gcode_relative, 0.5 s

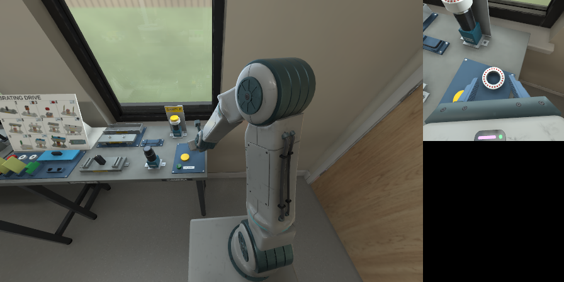R 524 193 848, 59 25 -77, 39 -92 0, 68. Base. Camera 3 145 1420, 69 -5 -73, -7 -100 0

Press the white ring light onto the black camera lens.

G91 G1 X14.0 Y6.0 Z-18.9
